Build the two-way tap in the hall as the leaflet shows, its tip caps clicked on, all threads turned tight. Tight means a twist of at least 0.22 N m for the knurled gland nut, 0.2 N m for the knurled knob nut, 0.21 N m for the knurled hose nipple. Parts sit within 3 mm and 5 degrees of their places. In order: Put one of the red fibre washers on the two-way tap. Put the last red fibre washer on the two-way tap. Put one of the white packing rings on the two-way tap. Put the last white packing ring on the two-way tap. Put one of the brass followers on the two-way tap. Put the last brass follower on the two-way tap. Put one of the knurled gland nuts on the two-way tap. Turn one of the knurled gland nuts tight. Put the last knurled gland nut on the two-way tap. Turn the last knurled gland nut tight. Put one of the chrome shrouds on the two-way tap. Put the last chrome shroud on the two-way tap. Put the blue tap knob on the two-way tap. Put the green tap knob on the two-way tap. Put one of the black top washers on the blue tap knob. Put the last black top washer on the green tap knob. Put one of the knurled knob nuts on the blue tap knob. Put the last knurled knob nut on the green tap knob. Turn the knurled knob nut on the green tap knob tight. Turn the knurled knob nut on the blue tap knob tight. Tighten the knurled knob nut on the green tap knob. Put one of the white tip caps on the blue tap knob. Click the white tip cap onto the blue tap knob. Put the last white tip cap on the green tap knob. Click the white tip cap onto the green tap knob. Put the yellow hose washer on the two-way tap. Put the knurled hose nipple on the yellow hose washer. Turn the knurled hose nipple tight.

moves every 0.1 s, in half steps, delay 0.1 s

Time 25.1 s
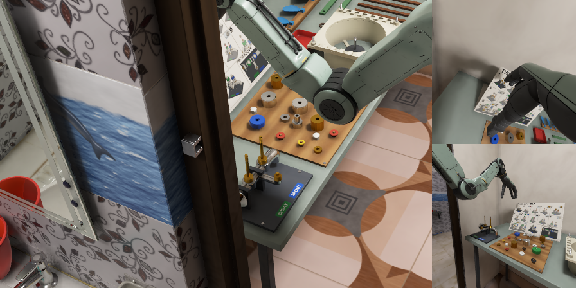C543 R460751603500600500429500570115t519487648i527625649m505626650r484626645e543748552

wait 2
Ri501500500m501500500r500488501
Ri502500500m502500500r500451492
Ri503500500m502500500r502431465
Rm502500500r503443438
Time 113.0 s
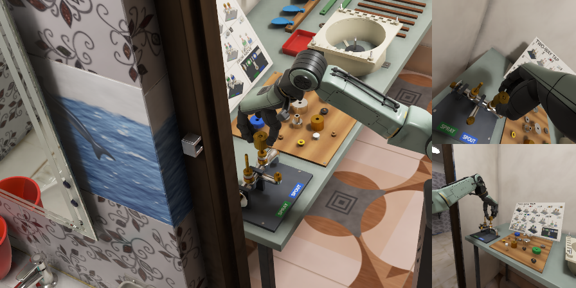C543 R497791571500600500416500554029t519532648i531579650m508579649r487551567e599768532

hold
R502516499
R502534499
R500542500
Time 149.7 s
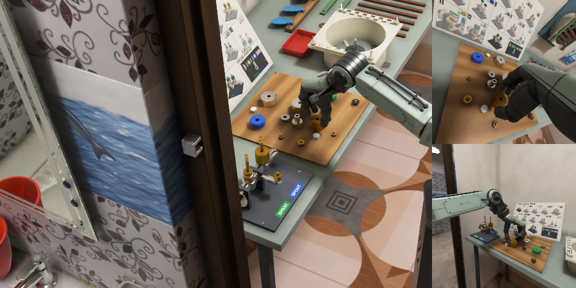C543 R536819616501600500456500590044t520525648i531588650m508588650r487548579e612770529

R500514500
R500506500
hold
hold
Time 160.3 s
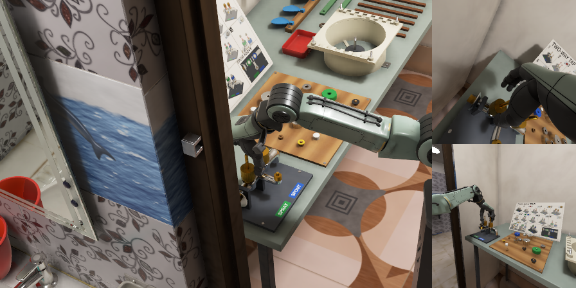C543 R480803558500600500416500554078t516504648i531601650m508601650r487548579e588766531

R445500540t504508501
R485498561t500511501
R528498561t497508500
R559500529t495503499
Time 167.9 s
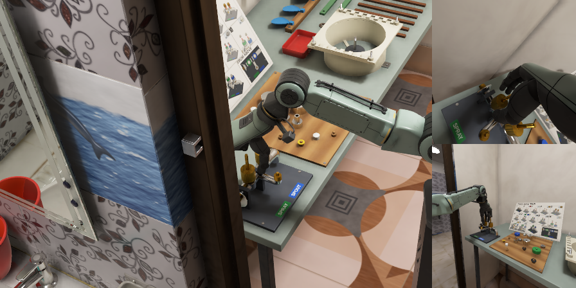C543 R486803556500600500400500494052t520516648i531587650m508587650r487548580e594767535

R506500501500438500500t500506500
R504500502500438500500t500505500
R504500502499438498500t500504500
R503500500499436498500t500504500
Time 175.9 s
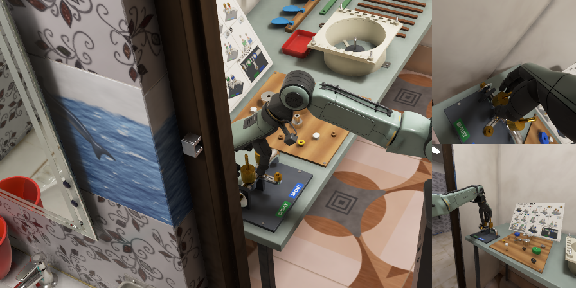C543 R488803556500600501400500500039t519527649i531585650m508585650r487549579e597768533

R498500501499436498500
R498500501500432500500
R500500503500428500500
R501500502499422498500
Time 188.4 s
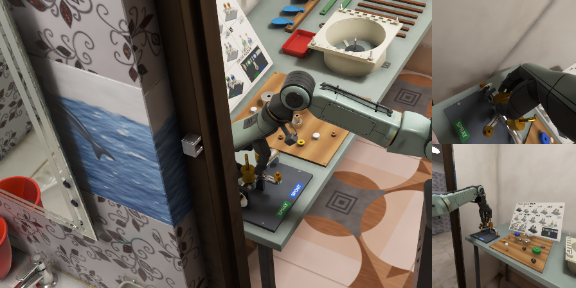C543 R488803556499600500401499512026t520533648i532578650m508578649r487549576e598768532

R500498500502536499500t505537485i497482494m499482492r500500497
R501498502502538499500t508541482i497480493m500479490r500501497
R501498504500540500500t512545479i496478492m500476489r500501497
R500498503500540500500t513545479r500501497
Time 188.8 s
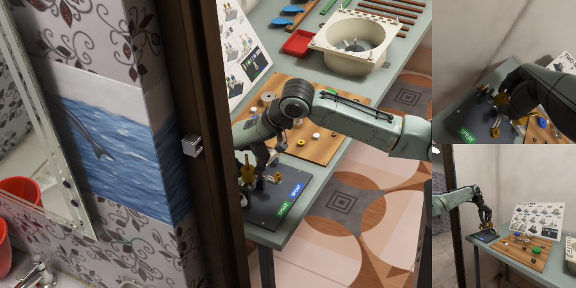C543 R488803556500600500408500540025t513535647i533577649m508579649r487549572e599768530

R500498500500538500500t514545479i495477492r500501497
R500498500502538499500t516545479m497476489
R501498502502540499500t519545479r500501498
R501496502500540500500t522545479r500501499
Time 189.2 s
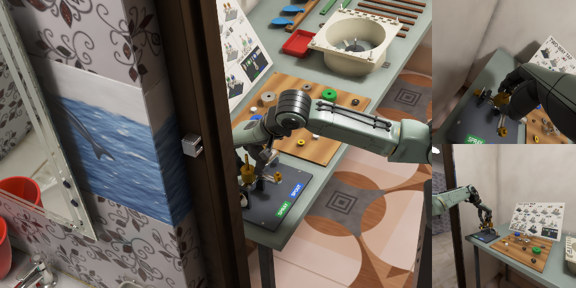C543 R488804556500600500423500564022t508536646i533576649m508579649r487550568e596768529

R501496502500540500500
R500496500500538500500t524544479i494477490
R500496500500526497500
Rt523544479i494474489m501484492
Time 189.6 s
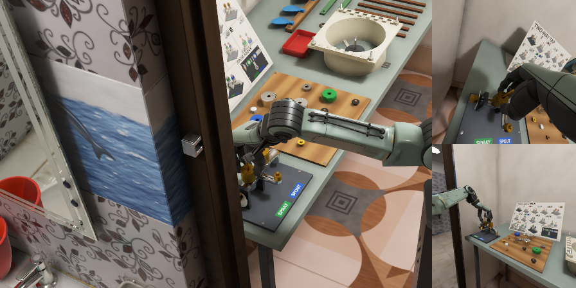C543 R489804557499600500442499581019t509537646i533578650m506573648r487551567e593767529

Rt522543479i494472489m501488494
R491496494
Rt512542480i498475491m500489494
Rt508535486i500480493m500492496
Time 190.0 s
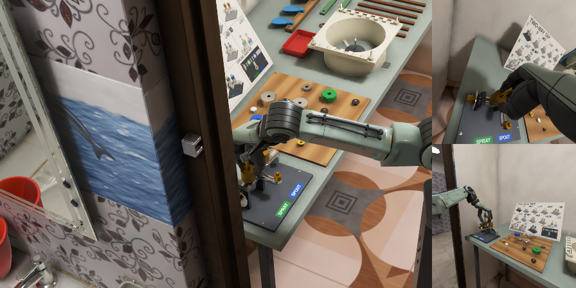C543 R490804558501600501446500584016t514538647i528580650m507567645r487551567e592767529

Rt503514496i500492498m500497499
Rt503496501i498500500m500501500
Ri498501500m500502500
Rt504497501i499501500m500502500
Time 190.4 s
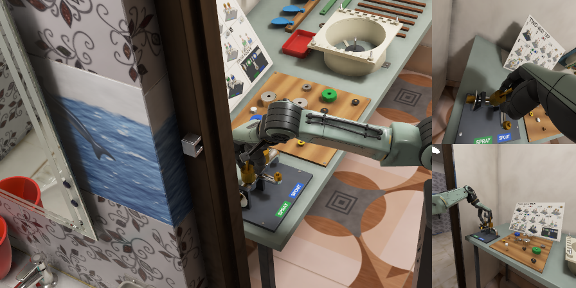C543 R490803558501600501446500584017t510538646i529581650m507567645r487551567e592767529

Rt504498500i500501500m500502500
Rt503498500i500502500m500503500
Rt504493501i500507500m501510502r500499503
Rt506491501i501508499m502515503r500499506
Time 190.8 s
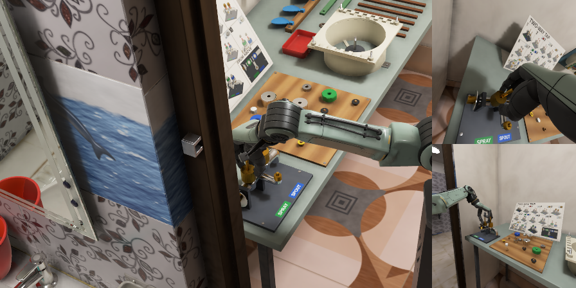C543 R489803557501600501446500584025t513534647i528583650m507571646r487551567e592767529

Rt507491502i502504500m502516504r500499506
Rt504496501i502500500m502512503r500499507
R503500500t501501500i501498500m500502501r500499506
Rt500503500i501497500m499497500r500499505
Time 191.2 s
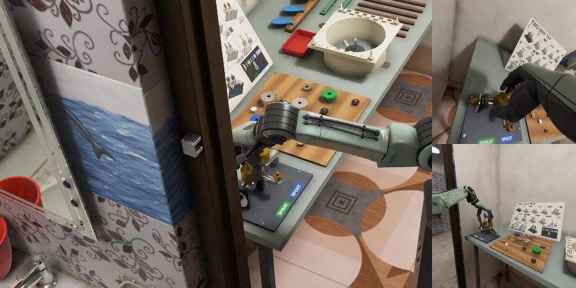C543 R488803556500600500446500584046t520524649i530589650m509589650r487550575e591767528

hold
Ri500498500
Rm500499500
Ri500499500
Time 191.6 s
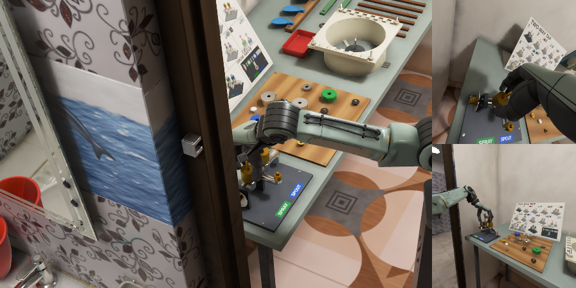C543 R488803556500600500445500584040t520527649i531586650m508586650r487549580e591767529

R500500500500490500500
R500500500500472500500
R500500500498456501500
R500500500498446501500
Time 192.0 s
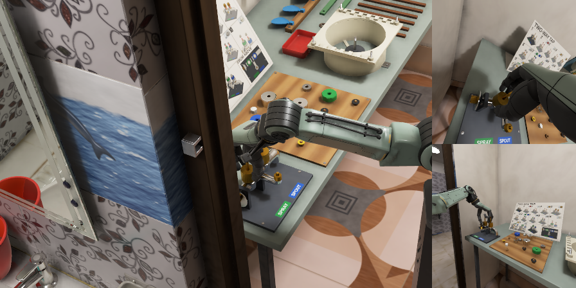C543 R488803556501600500434500575039t520527649i531585650m508585650r487549580e595768529

R502500499501442502500
R500498500501442502500
R501498502498450501500
R501500502498470501500
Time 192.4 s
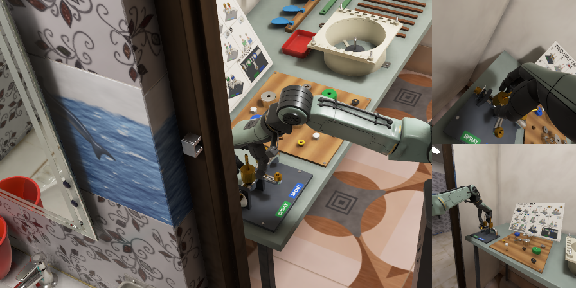C543 R488803556500600501408500540039t520527649i531585650m508585650r487549580e599768531

hold
hold
hold
hold
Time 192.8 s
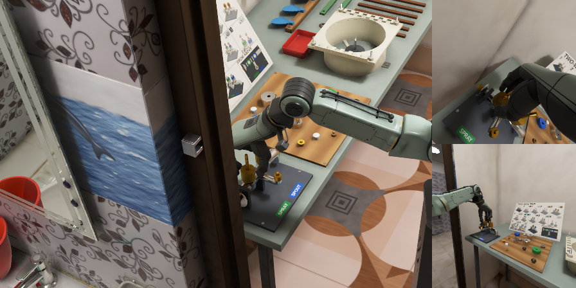C543 R488803556500600500405500532039t520527649i531585650m508585650r487549580e599768531

Rt500501500i500499500m500498500
Rt500504500i500496500m500495500
Ri500496500m500495500
Rt499504500i500496500m500495500
Rt499504500i500496500m500498500
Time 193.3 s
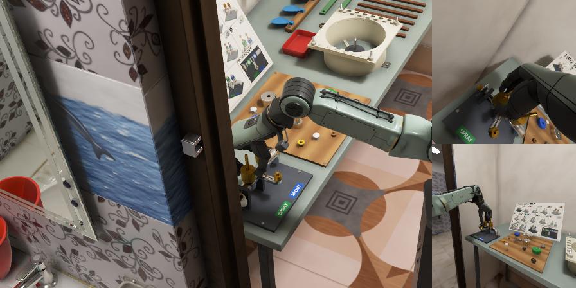C543 R488803556500600500405500532031t520530649i531581650m508581650r487549580e599768531

Rt500499500i500499500m500500499
Rt502517496i499492498m500491497r500500499
Rt504535488i498484495m499483493r500500496
R500500500500502500500t503535487i498484495m499483493
R500498500500514500500t503535487i498483495m499482493r500500496
R499498498500528500500t504539484i497480493m500481492r500500497
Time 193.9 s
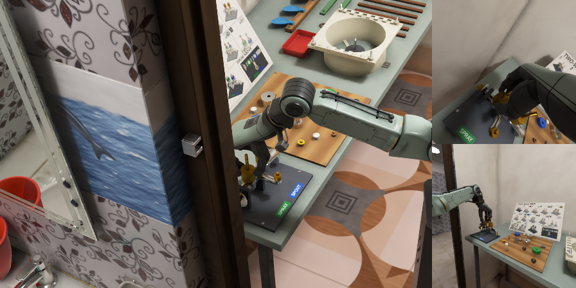C543 R488803556500600500405500533026t520534648i531579650m507578649r487549576e599768531

R497498500500534500500t504538485r500500497
R498498501500534500500t506536486i497482494m500482493r500500497
R498498501500534500500t509541482i496481493m499479491r500501497
R501498502500534500500t512545479i496479492m498476489r500501497
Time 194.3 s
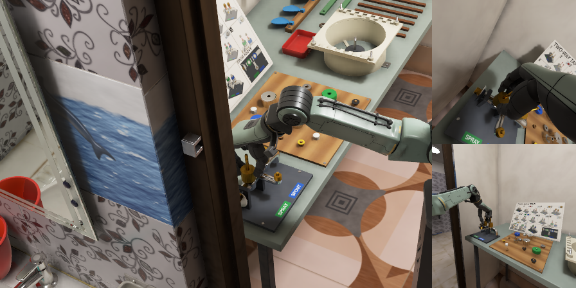C543 R488803556500600500416500554025t515534648i532577649m508579649r487549572e598768530

R501498502500534500500t514547478i496478492m498475489r500501497
R500498503500532500500
R502498503502522499500t517546478r499501498
Rt519546478m500475488r499502499
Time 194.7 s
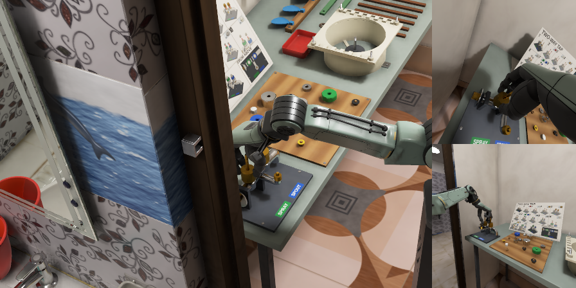C543 R488803556500600500432500574023t511535647i533575649m506579650r487550568e595768529

R500498503500502500500
Rt520546478i493478491
R500498503500504500500
R500498503500512500500
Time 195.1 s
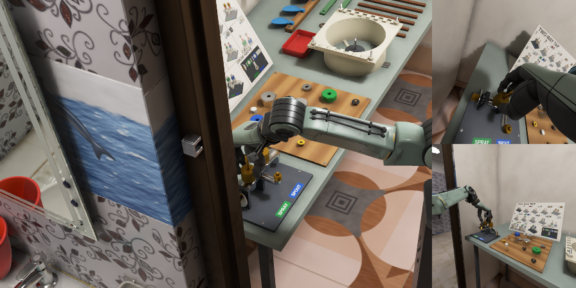C543 R488803556500600500433500575022t511536647i534576649m506578649r486552568e595768529

R500498503500520500500t522546477
R501498502499524498500
R501498502500524497500
R501498502502516499500t524547476i494476490
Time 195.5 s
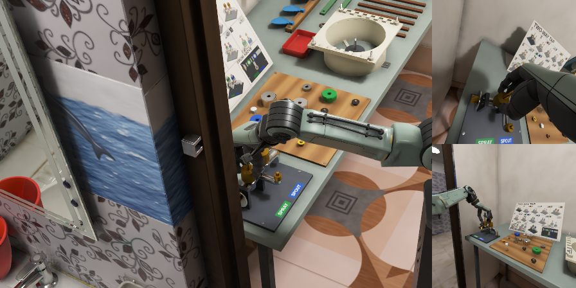C543 R488803556499600500444500583023t511536647i533576649m507578649r486552568e592767528

hold
Rm500479490
R493498498
R493498498500504500500t521547476i496472489
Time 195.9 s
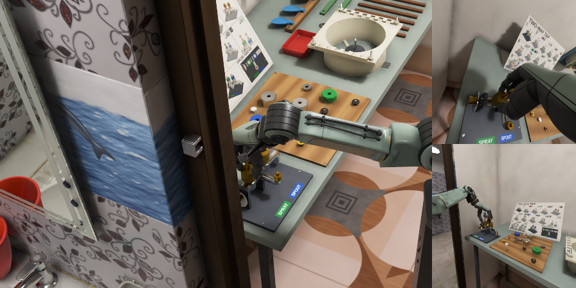C543 R489803557500600501447499585022t515536648i531579650m508575649r486552568e592767528

R493498498500512500500
R492498496498520501500
R492498496498524501500
R492498496500522500500
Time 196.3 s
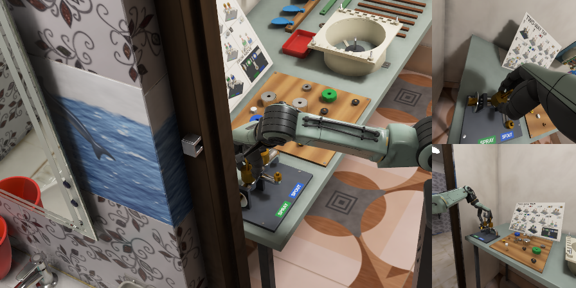C543 R489803557500600500454500589022t514536647i532579650m508575649r486552568e590767528

R492498496500514500500
hold
hold
Rt519536486i496479492m498484493
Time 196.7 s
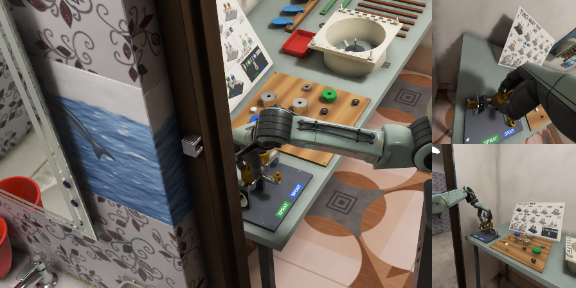C543 R489803557500600501462499592022t512536647i532579650m509575649r486552568e588766528

Rt507513497i498493498m499494498
Rt500499500i500501500m501500500
Rm501501500
Rt502500500i500501500m501501500
R496498495499502498500t502500500i500501500m500501500
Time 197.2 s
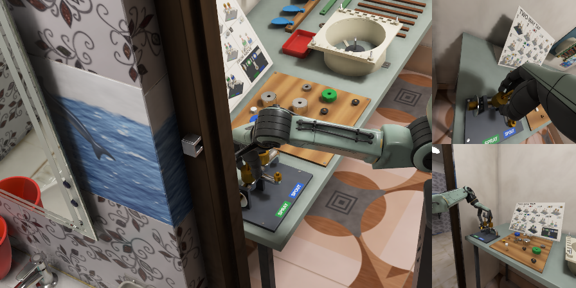C543 R488803557500600501463499593026t510533647i532580650m508577649r486552568e588766528

Rt503499500i500503500m500502500
Rt505493500i499507500m500506499r500498503
Rt508492500i499507500m500508499r501497507
Rt507494501i499504500m500508500r501497508
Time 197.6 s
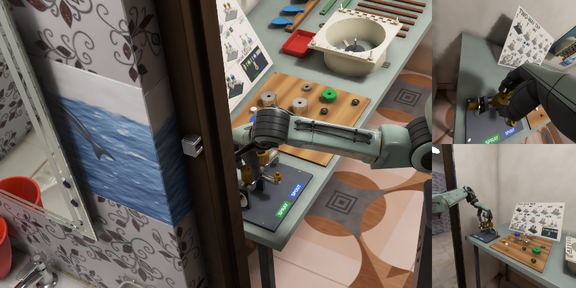C543 R488803556500600500464500593033t513530648i532584650m508581650r486551568e587766528

Rt504499501i499500500m500502501r500499507
Rt501502501i499498500r500500505
Ri500498500r500500503
Rm500499500
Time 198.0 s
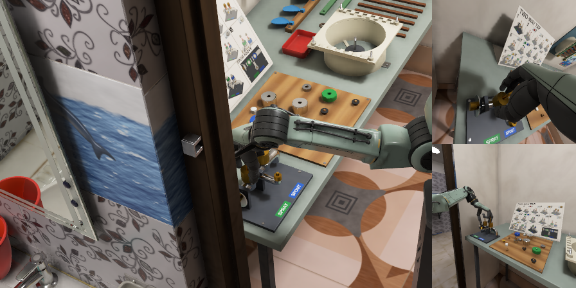C543 R488803556500600500464500593042t519526649i531587650m508586650r486549578e586766528

Ri500499500r500500501
R500498500t500498500i500502500m500502500
R500482500t500494500i500505500m500506500
R501462502t500494500i500506500
R501440502
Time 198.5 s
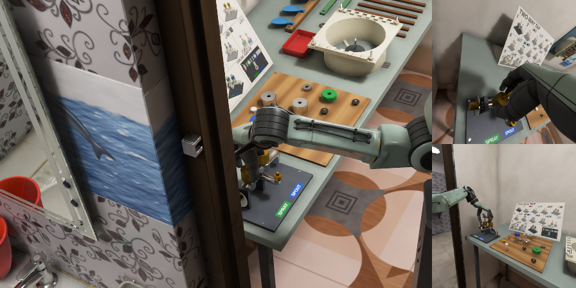C543 R488800556500600500464500593047t519523649i531589650m508590650r487549580e586766528

R500426507
R505428531500494500500
R511442559500490500500
R517470584500486500500
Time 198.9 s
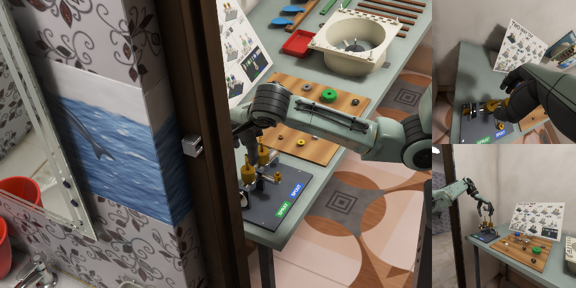C543 R488787559500600500462500592052t519521649i531592650m508591650r487549580e583765529

R518492599500484500500
R520508602500482500500
R519512600500480500500
R519518600501480502500
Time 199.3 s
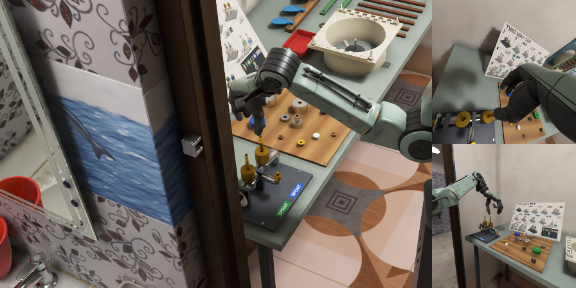C543 R493784583500600499449501586052t519521649i531592650m508592650r487549580e586765537

R518524599503478500500
R520532597503478500500
R518534596501478502500
R518538596501478502500
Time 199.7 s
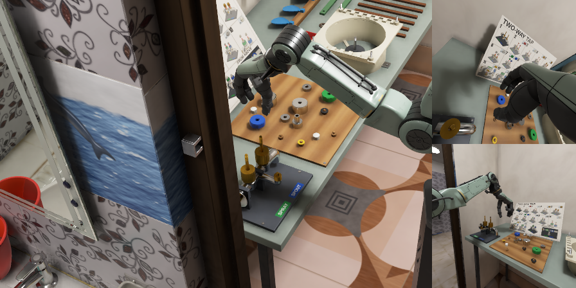C543 R496789602501600500437500577052t519521649i531592650m508592650r487549580e588765542

R517540594501480502500
R517540594500480500500
R517540594501480502500
R517542594501482502500
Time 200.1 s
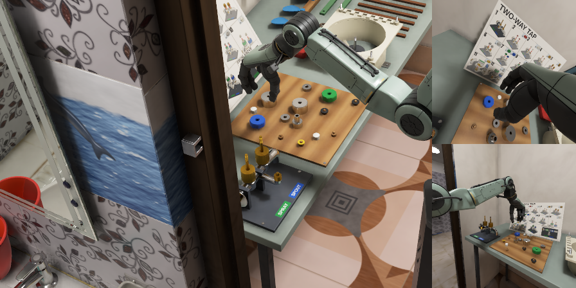C543 R500797623501600499425501566052t519521649i531592650m508592650r487549580e587763552

R518542589501484502500
R514546569503488500500
R507554547503494500500
R502550523
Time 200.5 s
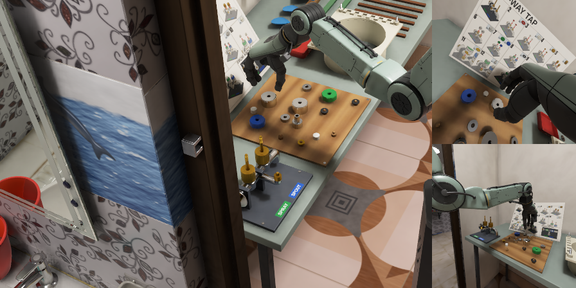C543 R504807642500600500417500556052t519521649i531592650m508592650r487549580e585759563

R500540507500500500500
R500522500
hold
hold
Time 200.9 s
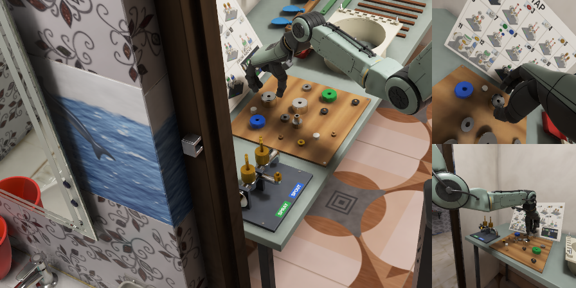C543 R505815646500600500417500555052t519521649i531592650m508592650r487549580e585758565

hold
R499512498
R499522498
R499526498
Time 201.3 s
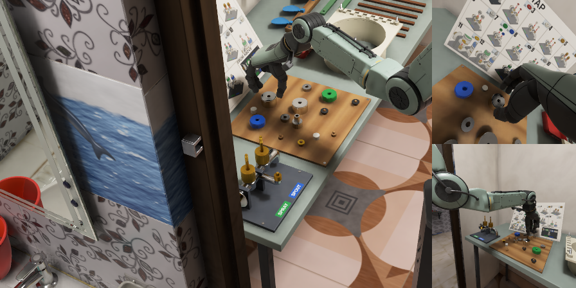C543 R505817646500600500417500555052t519521649i531592650m508592650r487549580e585758565

R502524499
R500518500
R500512500
R500504500
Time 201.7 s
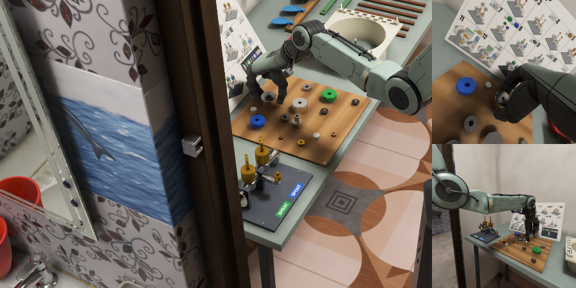C543 R505822645500600500417500555052t519521649i531592650m508592650r487549580e585758565

hold
hold
hold
R501500502500498500500t500504500i500499500m500498500
Rt500507500i500495500m500495500
